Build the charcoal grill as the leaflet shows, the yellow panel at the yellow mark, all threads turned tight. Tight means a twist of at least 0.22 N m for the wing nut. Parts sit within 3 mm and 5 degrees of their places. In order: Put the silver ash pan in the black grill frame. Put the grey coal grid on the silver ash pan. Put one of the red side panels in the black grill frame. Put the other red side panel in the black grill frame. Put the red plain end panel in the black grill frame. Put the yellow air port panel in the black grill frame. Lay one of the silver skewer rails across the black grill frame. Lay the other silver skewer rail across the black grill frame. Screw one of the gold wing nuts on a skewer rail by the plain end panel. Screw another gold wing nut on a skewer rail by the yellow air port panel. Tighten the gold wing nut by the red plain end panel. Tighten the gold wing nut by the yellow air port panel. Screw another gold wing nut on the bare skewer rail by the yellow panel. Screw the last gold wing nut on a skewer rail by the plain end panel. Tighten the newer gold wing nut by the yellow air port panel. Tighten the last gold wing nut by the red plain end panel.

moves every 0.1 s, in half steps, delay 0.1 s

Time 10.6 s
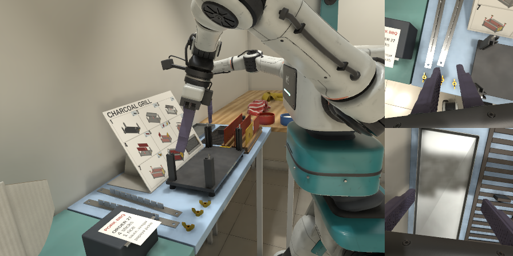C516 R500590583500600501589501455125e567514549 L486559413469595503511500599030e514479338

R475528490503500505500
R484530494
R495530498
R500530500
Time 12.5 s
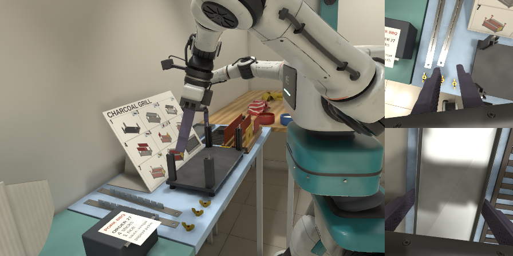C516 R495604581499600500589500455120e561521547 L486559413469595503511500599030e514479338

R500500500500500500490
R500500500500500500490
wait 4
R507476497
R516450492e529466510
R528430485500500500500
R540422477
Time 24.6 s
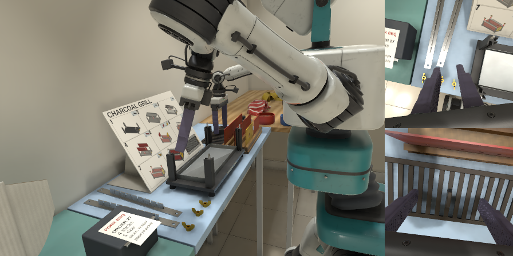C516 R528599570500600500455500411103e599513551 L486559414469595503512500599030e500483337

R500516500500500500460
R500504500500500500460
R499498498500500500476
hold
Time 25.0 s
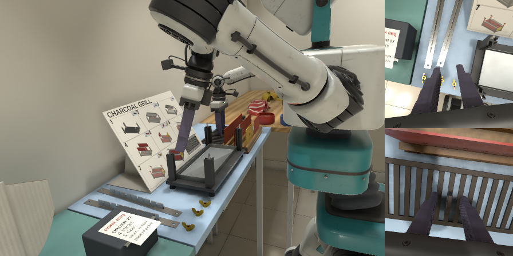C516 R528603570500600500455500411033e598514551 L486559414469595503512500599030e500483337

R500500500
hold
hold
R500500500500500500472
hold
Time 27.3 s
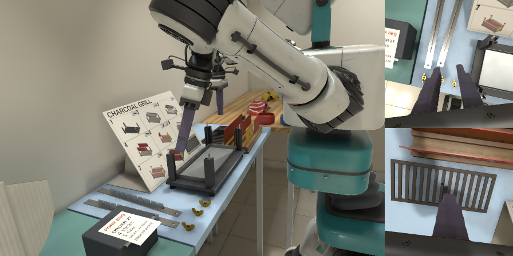C516 R529577565500600500455500411000e602506550 L486559413469595504512500599030e500483337

R498560523
R498552519
R499536512
R499516507
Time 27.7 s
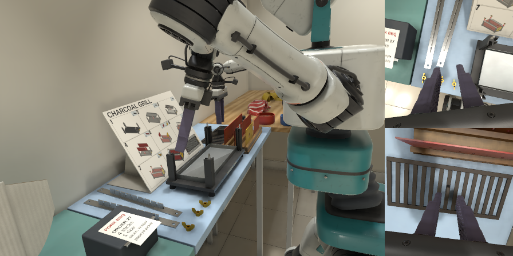C516 R528589569500600500455500411028e600510551 L486559414469595504512500599030e500483337

hold
hold
R500520500
R500540500
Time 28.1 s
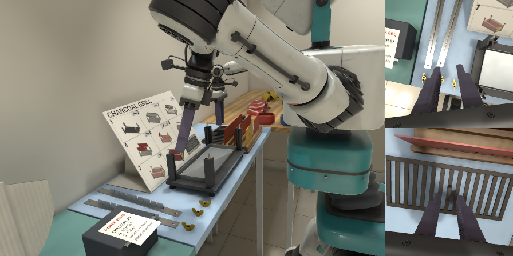C516 R528591570500600500455500411028e600511551 L486559413469595504512500599030e500483337

R498544501
R498538501
R500532500
R500526500
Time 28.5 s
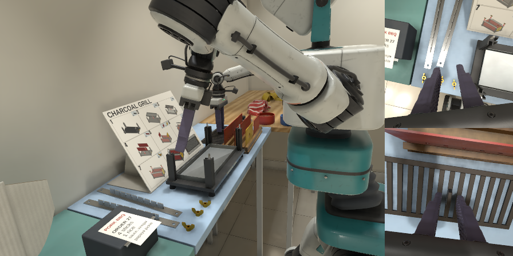C516 R528600570500600500455500411028e599515552 L486559414469595504512500599030e500483337

R500516500
R500504500
hold
hold
R500500500500500500472
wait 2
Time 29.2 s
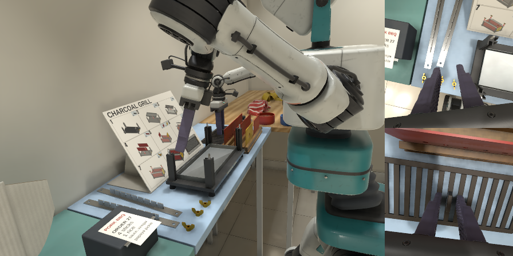C516 R528603570500600500455500411028e598516552 L486559414469595504512500599030e500483337

hold
hold
hold
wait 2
R500470500
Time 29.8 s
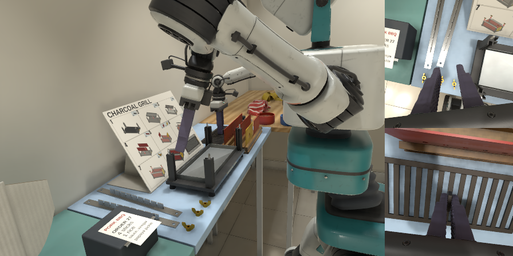C516 R528603570500600500455500411008e598516552 L486559414469595504512500599030e500483337

R500440500e510474498
R497410499e509462496
R498394492
R493392477
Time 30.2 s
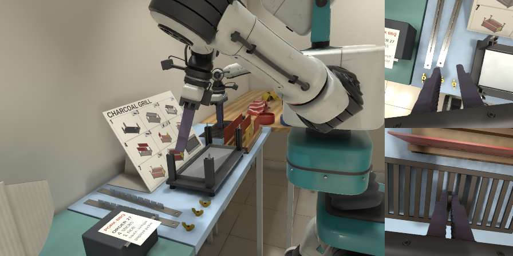C516 R528592570500600500455500411008e600511551 L486559414469595503512500599030e500483337

R491404458
R487420435
R482436420
R481458407e490472489
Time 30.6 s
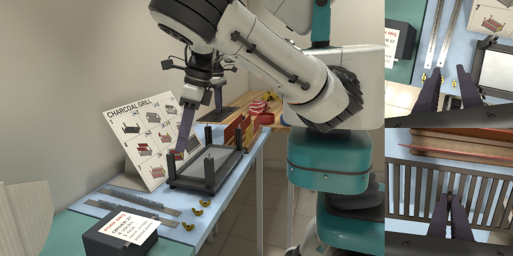C516 R526571561500600500455500411008e601504550 L486559414469595503512500599030e500483337

R480476401e483474488
R479488399e477480489
R478494398e470482488
R478498398e464482484
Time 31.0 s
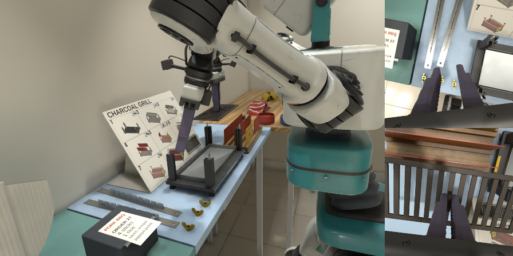C516 R522565540500600501455501411008e597499547 L486559414469595503512500599030e500483337

R477496396e460482481
R478496398e456480477
R478496398e452480474
R478496398e450480468
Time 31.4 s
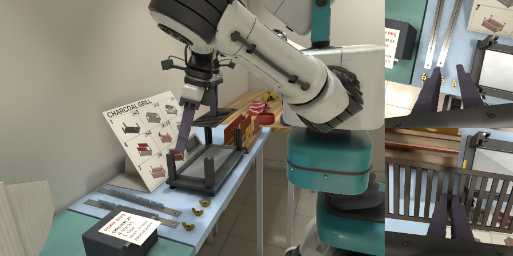C516 R517565517500600501455501411008e587494543 L486559414469595503512500599030e500483337

R480496397e447480463
R480496397e445482459
R478496398e444482456
R479498399e443484450
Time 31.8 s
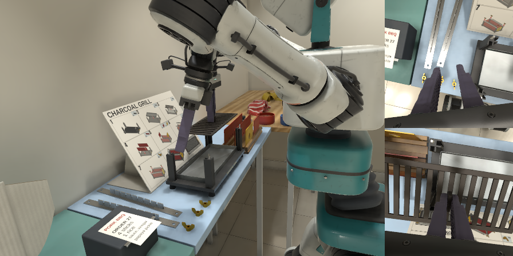C516 R513565494500600501455501411008e575490534 L486559414469595503512500599030e500484337

R479498404e447488448
R484498419e459492455
R489496443e473494466
R493496472e488496484
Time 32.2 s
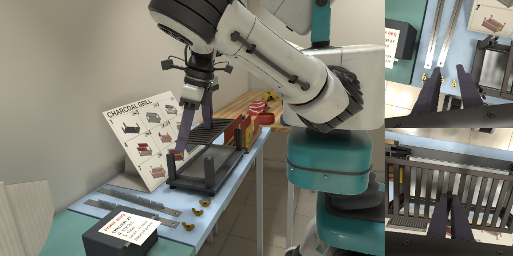C516 R508565473501600501455501411008e563487523 L486559413469595503512500599030e500483337

hold
hold
hold
hold
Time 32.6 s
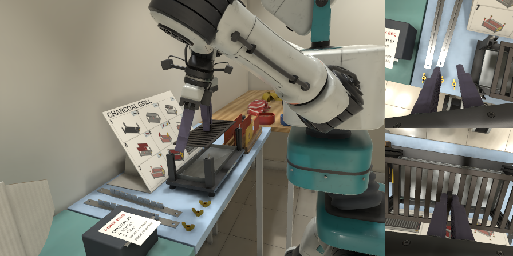C516 R507565470500600500455500411008e561487521 L486559414469595503512500599030e500483337

R500506500
R499516498
R499522498
R499522498
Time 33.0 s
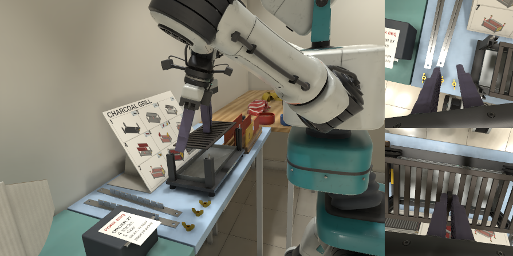C516 R507567469500600500455500411008e561488521 L486559414469595503512500599030e500483337

R500520500
R500520500
R500522500
R500526500
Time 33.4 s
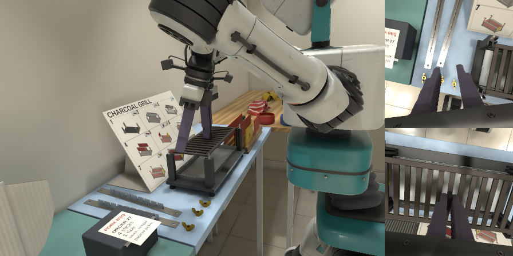C516 R507573469500600500455500411008e559490521 L486559414469595503512500599030e500483337

R500538500
R500552500
R500552500
R500544500
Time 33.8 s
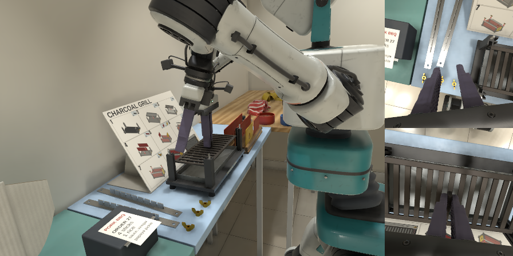C516 R507582469500600500455500411008e557494521 L486559414469595503512500599030e500483337

R502532499
R502520499
R500508500
hold
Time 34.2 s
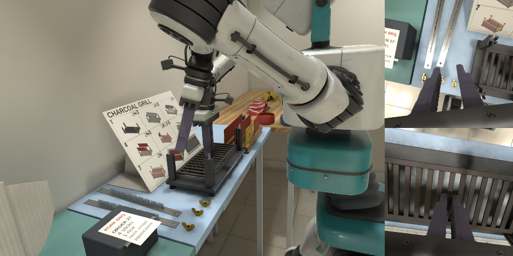C516 R507591469500600500455500411008e555498521 L486559414469595503512500599030e500483337

hold
R500502500501500502520
hold
R500502500500500500500
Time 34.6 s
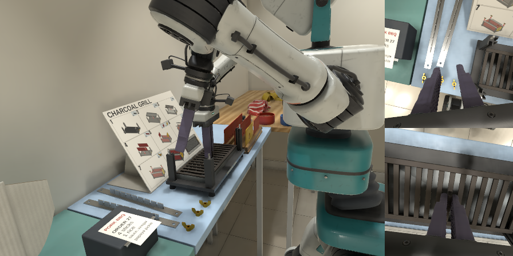C516 R507591469500600500455500411008e555498521 L486559414469595504512500599030e500483337

hold
hold
hold
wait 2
R500472500
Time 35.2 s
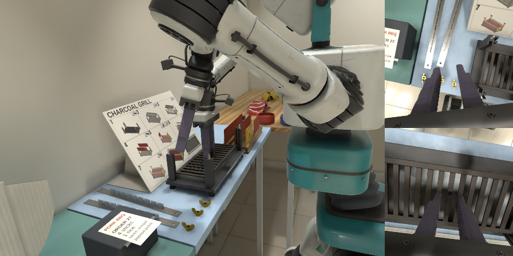C516 R507591469500600500455500411028e555498521 L486559414469595503512500599030e500483337

R500440500
R500422500
R504416503500498500500e523458498
R517426516500484500500
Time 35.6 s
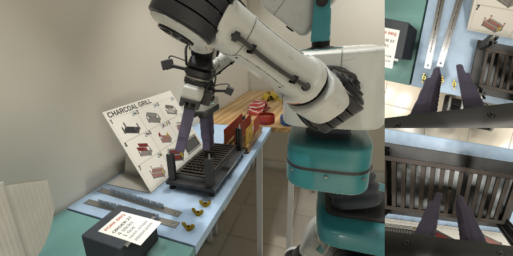C516 R507580469500600500455500411028e558494522 L486559414469595504512500599030e500483337

R533444533500468500500
R554470554500450500500
R571488570502434499500
R578496576501428497500
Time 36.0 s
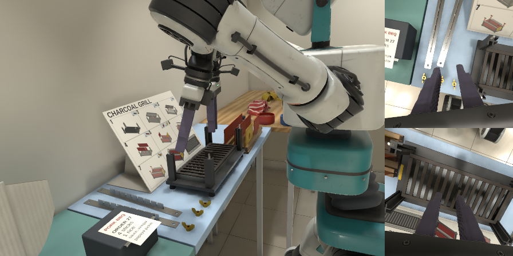C516 R514567476499600500478500403028e568489529 L486559413469595504512500599030e500484337

R578498576501426497500
R574498571501426497500
R569498567501424497500e588528545
R562502561501422497500e581530535
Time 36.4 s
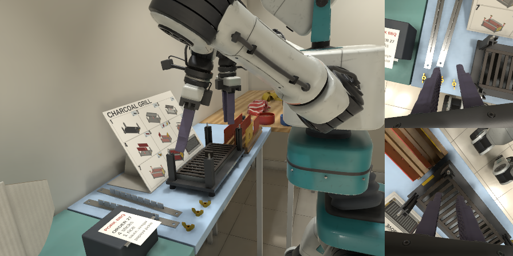C516 R531566493499600500533500406028e587496543 L486559414469595504512500599030e500484337

R559508559502424499500e577536528
R563520563501436497500e587542525
R567528566501448497500
R556530553500460500500
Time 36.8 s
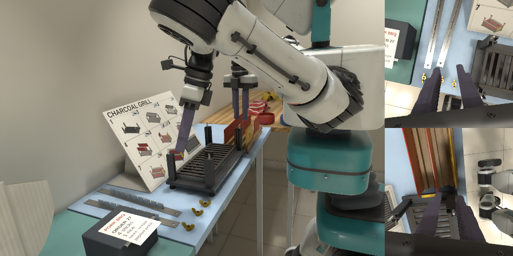C516 R545568507499600500578501437028e607504550 L486559413469595504512500599030e500484337

R539526537500470500500
R520516519501484497500
hold
hold
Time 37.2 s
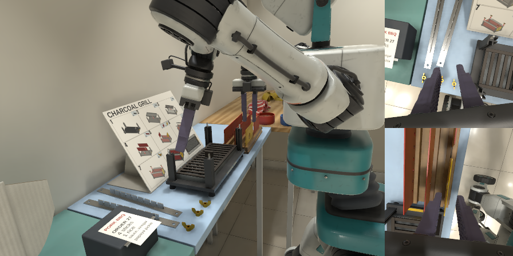C516 R554574516499600499590500457028e620512552 L486559414469595504512500599030e500484337

R500498500
hold
hold
R499502525501498502500
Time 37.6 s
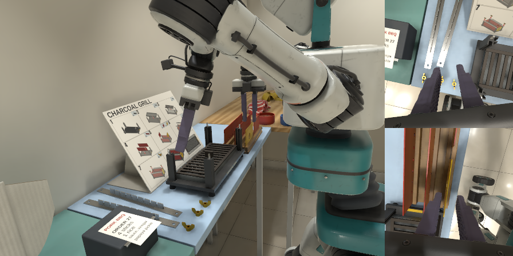C516 R554574516500600500590500457028e620511552 L486559414469595504512500599030e500483337

R497502550
R497504568501500502500
R493506579
R494508580504500503500
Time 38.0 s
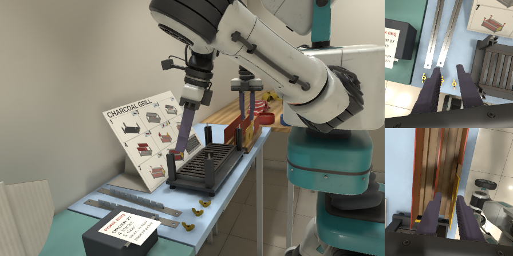C516 R553574527499600500590501457028e624514552 L486559414469595504512500599030e500483337

R495514573
R497530546
R497544517501500502500
R497544504
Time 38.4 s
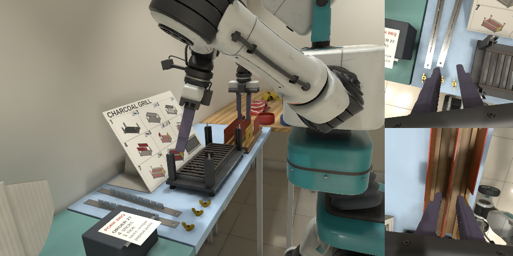C516 R552580540497600501590503457028e628517551 L486559414469595504512500599030e500483337

R498536501
R500522500
hold
hold
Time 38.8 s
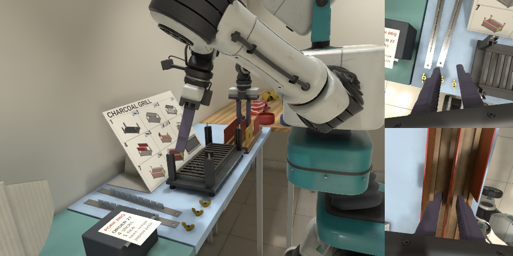C516 R552586541497600501590503457028e628519551 L486559414469595504512500599030e500483337

hold
R499498498500500500472
hold
R500500500
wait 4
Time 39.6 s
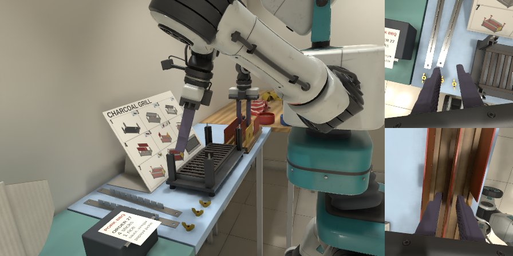C516 R552586540497600501590503457028e628519551 L486559414469595504512500599030e500483337

hold
hold
hold
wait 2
R500478500
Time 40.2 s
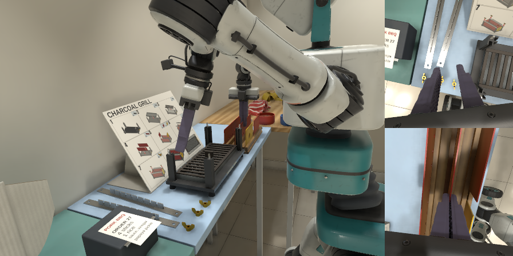C516 R552586540497600501590503457001e628519551 L486559414469595504512500599030e500483337

R498454496e497484499
R481438478
R462432461
R448432447
